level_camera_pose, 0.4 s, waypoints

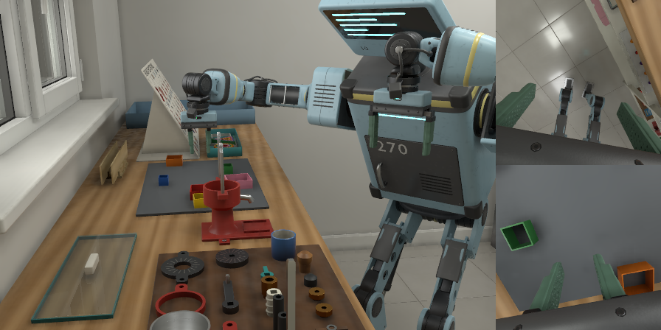R -160 403 1598, 0 100 0, -100 0 -9, 41. L 325 277 1098, 0 100 0, -78 0 63, 110. Base. Camera 1328, -1 28 96, 100 2 0
R460601650500600500400500491041 L581569524500600500422500563110 B500500500

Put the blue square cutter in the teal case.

R437602616500600499400499492041
